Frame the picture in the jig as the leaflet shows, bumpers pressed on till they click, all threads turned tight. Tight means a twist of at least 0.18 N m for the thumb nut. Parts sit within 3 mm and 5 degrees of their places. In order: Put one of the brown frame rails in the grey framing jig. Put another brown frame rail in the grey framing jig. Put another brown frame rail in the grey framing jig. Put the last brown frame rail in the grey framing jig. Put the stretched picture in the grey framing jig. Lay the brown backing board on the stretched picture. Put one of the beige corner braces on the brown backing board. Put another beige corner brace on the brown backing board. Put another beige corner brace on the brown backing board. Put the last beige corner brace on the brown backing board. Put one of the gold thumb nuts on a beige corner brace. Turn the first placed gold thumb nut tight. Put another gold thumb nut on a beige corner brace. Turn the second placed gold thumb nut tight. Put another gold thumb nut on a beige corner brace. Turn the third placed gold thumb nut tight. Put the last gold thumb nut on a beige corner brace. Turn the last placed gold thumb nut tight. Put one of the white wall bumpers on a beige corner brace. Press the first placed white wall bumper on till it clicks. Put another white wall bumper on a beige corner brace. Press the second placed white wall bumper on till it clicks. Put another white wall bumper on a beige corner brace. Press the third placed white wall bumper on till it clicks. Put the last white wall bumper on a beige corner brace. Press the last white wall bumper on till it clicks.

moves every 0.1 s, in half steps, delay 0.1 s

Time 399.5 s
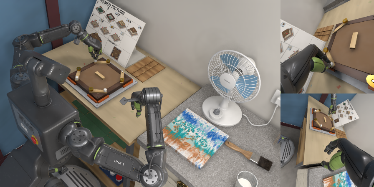C544 R520747475500600499473501596031t515524624i523570625m506570625r490541566l479539559e536737390 L461778605502600500400502499000t513458624i517449626m506456569r490459561l479460556e368746581

L492536501l500500501
L499500502499500502500t503491498
L499500502499500504500
Lm500500501
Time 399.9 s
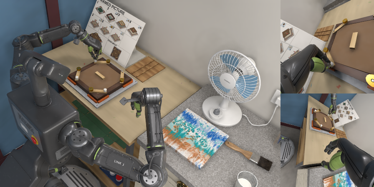C544 R520748475500600499473501596031t515524624i523570625m506570625r490541566l479539559e536738390 L461778605501600500400501499000t514458624i517448626m506456570r490459562l478460557e368746581

Lt502490497i502510497
Lt502489496i502511496
Lt502489496i502512496m500500499l500500499
L498500499499500502500t502490496i501511496
L498488499t502498498i500503498m500501501r500500501l501500501
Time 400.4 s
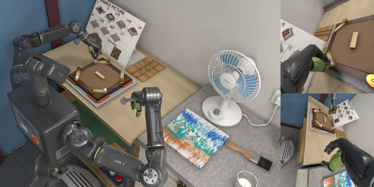C544 R520747475500600499473501596031t515524624i523570625m506570625r490541566l479539559e536737390 L461778605501600500400501499000t514458624i517448626m506456570r490459562l478460556e368746581

L498478499499500502500t502510500i499488501m500501503r500500502l500500502
L498470499t502514500i498483500m500500504r500501503
L498472499t501513501i499484500r500500502l500500502
L500482500t500508500r500500502
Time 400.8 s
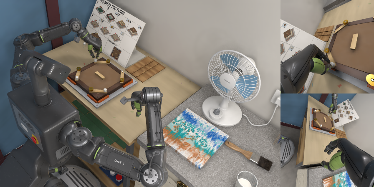C544 R520747476500600499473501596031t515524624i523570625m506570625r490541566l479539559e536737390 L461774605500600499400500499007t515469624i515438626m507457573r490460565l478460558e369744581

hold
L498498499
hold
L497498500
L495496506500492500500
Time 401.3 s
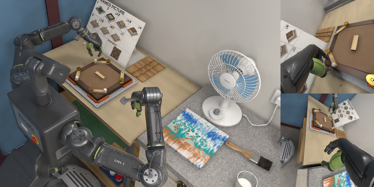C544 R520747476500600499473501596031t515524624i523570625m506570625r490541566l479539559e536737390 L461772605500600499400500499015t515474624i516432626m507456574r490459566l479460559e369744581

L491492518500482500500
L484492533500470500500
L478494547500458500500
L474496556502450501500
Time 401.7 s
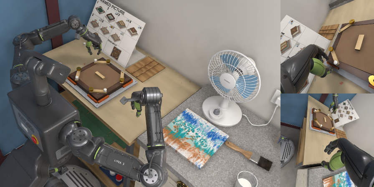C544 R520747476500600499473501596031t515524624i523570625m506570625r490541566l479539559e536737390 L458771611500600499402500482015t515474624i516432626m507456574r490459566l479460559e367743581

L473498560502446501500
L472500562500444500500
L472504562501444498500e494492498
L472508562503444500500e498488499
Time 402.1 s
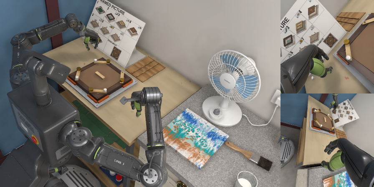C544 R520747476500600499473501596031t515524624i523570625m506570625r490541566l479539559e536737390 L453772624500600499417499445015t515474624i516432626m507456574r490459566l479460559e366742580

L472510562502442501500e510492503
L473512560500444500500
L472512562500444500500
L472516562502444501500
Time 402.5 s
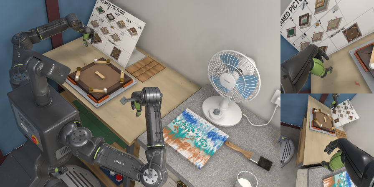C544 R520747476500600499473501596031t515524624i523570625m506570625r490541566l479539559e536738390 L448774636500600499443499418015t515474624i516432626m507456574r490459566l479460559e367741581

L473518560502444501500
L473520560502444501500
L474522559502446501500
L475522554500450500500
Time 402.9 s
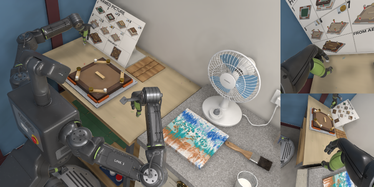C544 R520747476500600499473501596031t515524624i523570625m506570625r490541566l479539559e536738390 L442778650500600499482499402015t515474624i516432626m507456574r490459566l479460559e374742582

L478518547500456500500
L485512532502468501500
L491508518502480501500
hold
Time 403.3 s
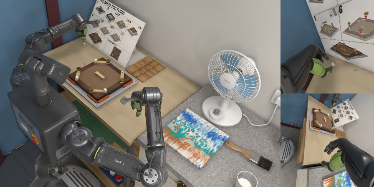C544 R520747476500600499473501596031t515524624i523570625m506570625r490541566l479539559e536738390 L437782660500600499514499401015t515474624i516432626m507456574r490459566l479460559e384743583

L497498500
hold
hold
L501508498
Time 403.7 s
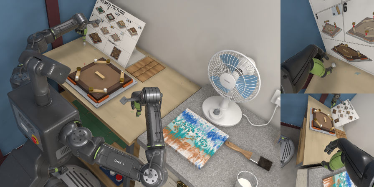C544 R520747476500600499473501596031t515524624i523570625m506570625r490541566l479539559e536738390 L437783661500600499518499402015t515474624i516432626m507456574r490459566l479460559e386743583

L500518500
L498530499
L498534499
L498528499
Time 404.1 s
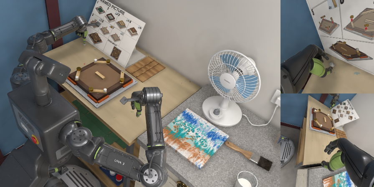C544 R520747476500600499473501596031t515524624i523570625m506570625r490541566l479539559e536738390 L437789661500600499518499402015t515474624i516432626m507456574r490459566l479460559e385745583

L500518497t500495500i500506499e499500502
L501508498
L500502497501498498500t500495500i500506500
L500502497t500496500i500504500
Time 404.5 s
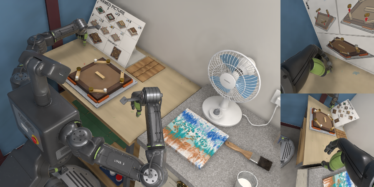C544 R520747476500600499473501596031t515524624i523570625m506570625r490541566l479539559e536738390 L437792661500600499518499402008t515470624i516437625m507456574r490459566l479460559e385745583

L498500499t500496500i500504500
Lt500500499i500502500
Lt500495498i501506498m500500499r500500499
Lt501490497i502510496m500500497r500500497l500500498
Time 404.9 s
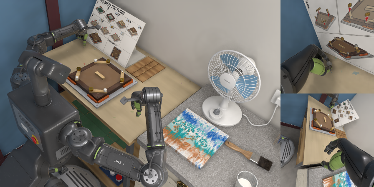C544 R520747476500600499473501596031t515524624i523570625m506570625r490541566l479539559e536738390 L437792661500600500518500402006t515469624i515439626m507456574r490459566l479460559e385746583

Lt501488497i502512496l501500497
Lt501488497m500500497r500500497
Lm500500497r499500497l501499498
L498496499m500500497l500500498
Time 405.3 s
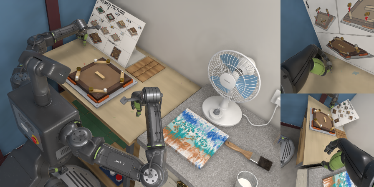C544 R520747476500600499473501596031t515524624i523570625m506570625r490541566l479539559e536738390 L437793661500600500518500402004t515467624i516440625m507456570r490459562l479460556e385746583

L500490497m500500497r500500497l500500498
L502482494500504500500
L514468483500512500500m500500497r500499497l500499498
L527454466500522500500
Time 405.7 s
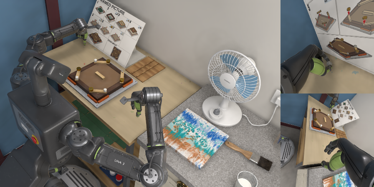C544 R520747476500600499473501596031t515524624i523570625m506570625r490541566l479539559e536738390 L438789660500600500514500401004t515467624i516440625m507456567r490459559l479460554e384745583

L545446444500534500500m500500497r500499498l500499498
L560444428500546500500
L570444415500554500500m500499498r500499498l500499498
L572448412500556500500
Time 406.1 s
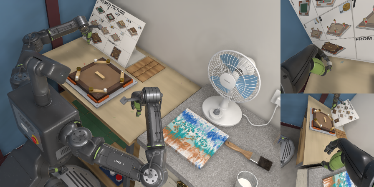C544 R520747476500600499473501596031t515524624i523570625m506570625r490541566l479539559e536738390 L448779648500600500488500401004t515467624i516440625m507456564r490458557l478459552e380742583

L576454410500558500500e498482499
L578458408500558500500
L576464407497558500500
L576476407497560500500
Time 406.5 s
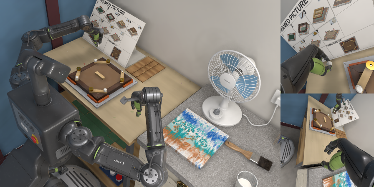C544 R520747476500600499473501596031t515524624i523570625m506570625r490541566l479539559e536737390 L467769626499600500443500418005t515467624i516440625m507455563r490458556l478458551e381739583

L578484408498560499500
L578494408498558499500e533498500
L575502409498558499500
L575508409500558500500
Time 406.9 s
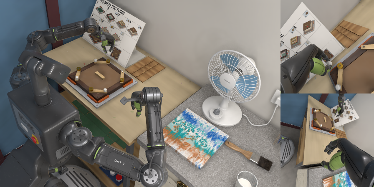C544 R520748476500600499473501596031t515524624i523570625m506570625r490541566l479539559e536738390 L483768606499600500413499451005t515467624i516440625m507455563r490458556l478458551e389739583

L574514410500558500500
L570520415498554499500
L559524429498546499500
L542528447498534499500
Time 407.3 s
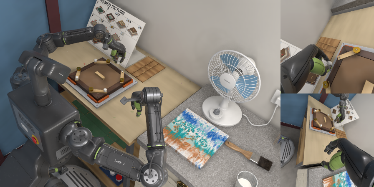C544 R520747476500600499473501596031t515524624i523570625m506570625r490541566l479539559e536738390 L497772589499600500401499485005t515467624i516440625m507455563r490458556l478458551e398741583

L525524466500522497500
L510520485500510497500e506508499
L501510496
hold
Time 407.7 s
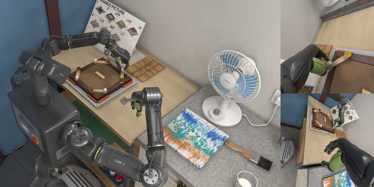C544 R520747475500600499473501596031t515524624i523570625m506570625r490541566l479539559e536737390 L502777583500600500400500499005t515467624i516440625m507455563r490458556l478458551e404745582

hold
L497504500
L496508502
L496506502
L497504500
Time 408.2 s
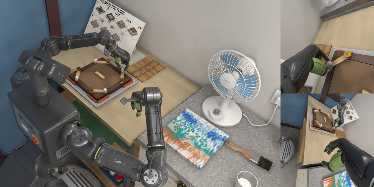C544 R520747475500600499473501596031t515524624i523570625m506570625r490541566l479539559e536737390 L502778583500600499400500499005t515467624i516440625m507455563r490458556l478458551e404745582

L497504500
L497504500
L497502500
L498502499502500501500
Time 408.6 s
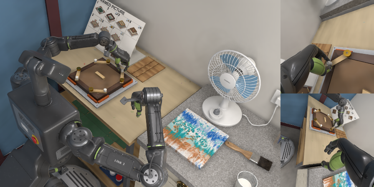C544 R520747475500600499473501596031t515524624i523570625m506570625r490541566l479539559e536737390 L502779583500600499400500499005t515467624i516440625m507455563r490458556l478458551e403746582

L498502499
L497500500500500500500
L497498500
hold
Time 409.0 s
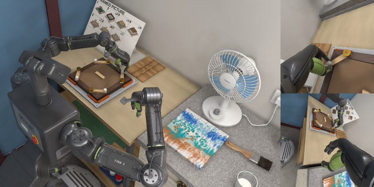C544 R520747475500600499473501596031t515524624i523570625m506570625r490541566l479539559e536737390 L502780583500600500400500499005t515467624i516440625m507455563r490458556l478458551e404746582

Lt501485495i502515495l500500501
L498500499t503474489i505525488m500501501r499500501
L498502499t505466483i507533482
L497504500m499500500r500499500
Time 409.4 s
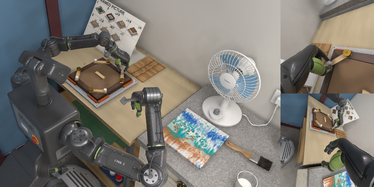C544 R520747475500600499473501596031t515524624i523570625m506570625r490541566l479539559e536737390 L502780583500600500400500499003t516466624i516441625m507455564r490458557l478458551e404746582

L497502500t503473489i505526488m500500499
Lt501491497i502509497r500500499
Lt500502500i500499500m501500500r500501500
Lt500504500i500497500
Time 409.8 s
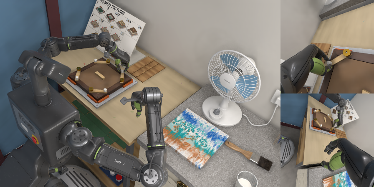C544 R520747475500600499473501596031t515524624i523570625m506570625r490541566l479539559e536737390 L502781583500600500400500499004t516466624i516440625m507455563r490457556l478458552e404746582

Li499498500m500500501
hold
L498496499i500499500m499500501r500500501l500500501
L498492499i500498500m499500502r500500503l501502503
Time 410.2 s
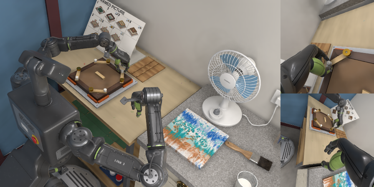C544 R520747475500600499473501596031t515524624i523570625m506570625r490541566l479539559e536737390 L502781583500600500400500499009t516470624i515438625m507455564r490458557l478458552e404747582

L498488499503500500500m499501507r500501503l501503504
L497486500t499501501r500501507l501502505
L498486499t499498501i500503500m500500508r500501507l501501505
L498486499t499496500i500504500
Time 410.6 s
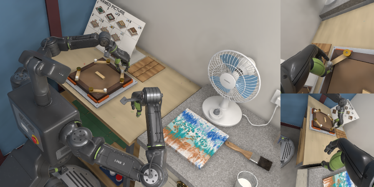C544 R520747475500600499473501596031t515524624i523570625m506570625r490541566l479539559e536737390 L502779583500600501400500499010t516471624i515435625m506457570r490459561l478461556e404746582

L498486499t500495500i500505500m500500503l500500502
L497488500t500495500i500505500
L497490500t500496500i500505500
Lt500496500i501505500
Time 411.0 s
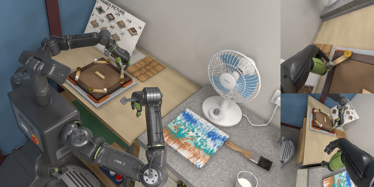C544 R520747475500600499473501596031t515524624i523570625m506570625r490541566l479539559e536737390 L502777583500600501400500499001t515465624i516442626m506457574r490460566l478461560e404745582

Lt500495500i501505500
L498502499i501505500
L498506499t500495500i500504500
L497510500t501493498i501507498m500500499
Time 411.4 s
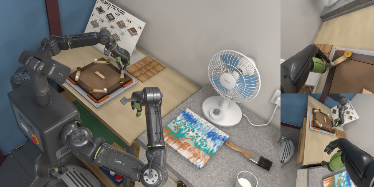C544 R520747475500600499473501596031t515524624i523570625m506570625r490541566l479539559e536737390 L502777583500600501400500499000t515461625i517446626m506457574r490460566l478461560e404745582

L497510500t502480492i504520491m500500497r500500497l501500498
L496514499t504468484i506532483
L496518499t505466483i507532482m500500497r500500497l501500497
L494522501t505466483i507532481m500500497r500500497
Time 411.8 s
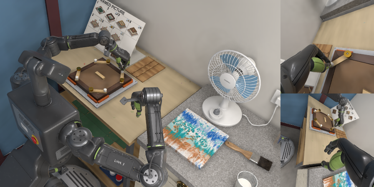C544 R520747475500600499473501596031t515524624i523570625m506570625r490541566l479539559e536737390 L502778583501600501400501499000t514458624i517450625m506457572r490460564l479461558e404745582

L494526501t504471486i505527485m500500497r500500497l500500497
L493528502t503477490i504523489m500500497r500500497
L493534502t503483493i503518492m500500497r500499498l500499498
L493538502t502488496i502512495m500499499
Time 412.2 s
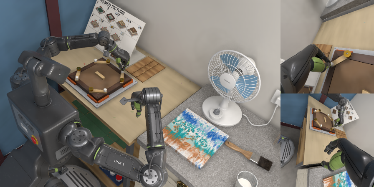C544 R520747475500600499473501596031t515524624i523570625m506570625r490541566l479539559e536737390 L502778583502600502400502499000t514458624i517449625m506456568r490460561l479461555e403746582

L500500503499500502500t502492498i501508497m500500501r500499501l500499501
Lm500500502
Lm500500502r500500502l500500502
L496502499m500500502
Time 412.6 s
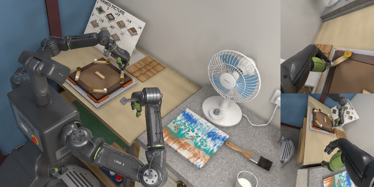C544 R520748475500600499473501596031t515524624i523570625m506570625r490541566l479539559e536738390 L503778583501600501400501499000t514459625i517449626m506456568r490459561l479460555e404746582

hold
Lt501492497r500500501
L497498500500500503500t501493497i500508497m500500501
L496488499t501501499i499500499m500500502r500500502l500500501
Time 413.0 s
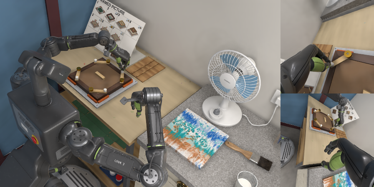C544 R520747475500600499473501596031t515524624i523570625m506570625r490541566l479539559e536737390 L502778583501600501400501499000t514458624i517448626m506456570r490459562l478460556e404746582

L498476499t501511500i499490500m500500503l501501503
L498468499t501515500i498484500m500500503r499500502
L497472498i499486500r500500502l500501502
L497484500m500500501l500500501
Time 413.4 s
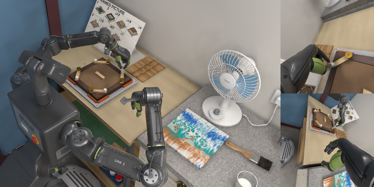C544 R520747476500600499473501596031t515524624i523570625m506570625r490541566l479539559e536737390 L502774583500600501400500499004t515467624i516440625m506456573r490459564l479461559e405744582

Lr500501501
hold
hold
L498490499
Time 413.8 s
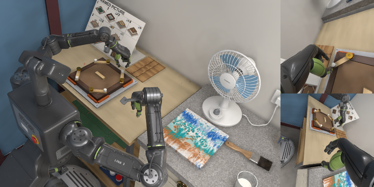C544 R520747475500600499473501596031t515524624i523570625m506570625r490541566l479539559e536737390 L502772583500600501400500499015t515474624i515432625m506456574r490460566l479461559e405743582

L497480498
L492464497
L486454492t500506500i500494500
L475446483t500518500i500482500
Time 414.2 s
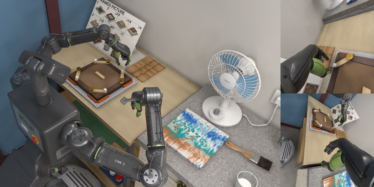C544 R520747475500600499473501596031t515524624i523570625m506570625r490541566l479539559e536737390 L501766582500600501400500499017t515475624i516431625m506456574r490460566l479461559e405740582

L463444476t500522500i500478500
L457444471e468470502
L455448470
L465462477
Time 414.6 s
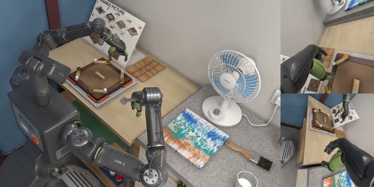C544 R520748475500600499473501596031t515524624i523570625m506570625r490541566l479539559e536738390 L494755577500600502400500499048t515496624i515410625m506456574r490460566l479461559e400736582

L477474484
L488486493
hold
hold
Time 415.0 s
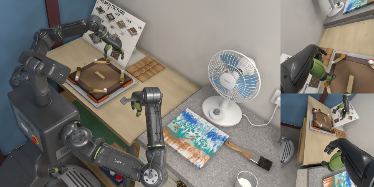C544 R520747475500600499473501596031t515524624i523570625m506570625r490541566l479539559e536738390 L490751575500600501400500499050t515497624i515409625m506456574r490460566l479461559e397733582

hold
hold
hold
hold
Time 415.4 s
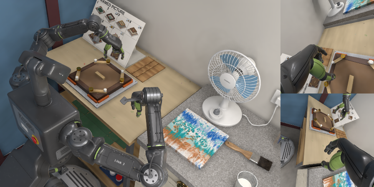C544 R520747475500600499473501596031t515524624i523570625m506570625r490541566l479539559e536738390 L490751575500600501400500499050t515497624i515409625m506456574r490460566l479461559e397733582

hold
hold
hold
hold
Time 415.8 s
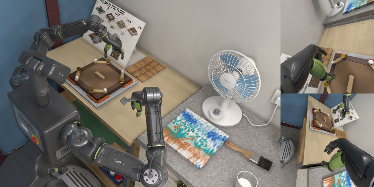C544 R520747475500600499473501596031t515524624i523570625m506570625r490541566l479539559e536738390 L490751575500600501400500499050t515497624i515409625m506456574r490460566l479461559e397733582

done
